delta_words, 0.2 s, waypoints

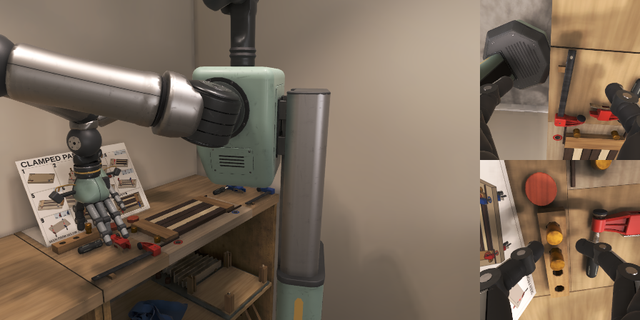R -478 459 1099, 10 99 -5, 81 -11 -58, 33, tips 0 -26 145, 23 103 129, 0 24 146, -23 102 129. L -369 390 795, 0 100 -1, -81 0 59, 99, tips 0 59 145, 23 -102 129, 0 -58 146, -23 -102 129. Base. Camera 1413, 0 24 97, 100 -1 0

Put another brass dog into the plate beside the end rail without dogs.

R left 4 down 34 near 2 open 1t500500500i500500500m500500500r500500499 L right 0 cw 1 close 1t500500500i500500500m500500500r500500500 B500500500
